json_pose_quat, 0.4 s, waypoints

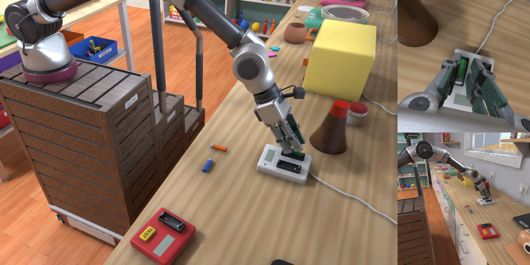R 276 787 851, 0 57 -82, 100 -1 0, 21. Camera 960 822 1398, -71 -32 -63, -42 91 0
{"arm": {"position": [0.276, 0.787, 0.851], "rotation": [0.211, -0.679, -0.671, -0.212], "gripper": 0.021}}

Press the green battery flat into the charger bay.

{"arm": {"position": [0.275, 0.780, 0.857], "rotation": [0.150, -0.694, -0.688, -0.148]}}
